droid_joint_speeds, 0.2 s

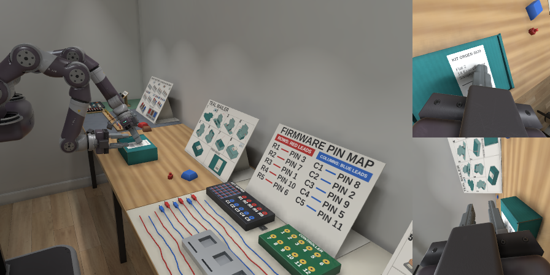R joints 6 48 54 100 -5 -105 87, 484 -212 955, 99 -2 -10, -10 -2 -99, 30. L joints -17 68 2 81 -92 -22 89, 583 -58 884, 31 -49 -81, -48 -82 31, 0. Torso joints 779. Base. Camera 218 -1423 1396, 45 83 -34, 88 -48 1

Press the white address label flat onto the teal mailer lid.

[0.00, 0.00, 0.00, 0.00, 0.00, 0.01, 0.00, 0.68, 0.00, 0.04, -0.01, -0.03, -0.01, 0.00, 0.01, 1.00, 0.000, 0.000, 0.000, 0.00]
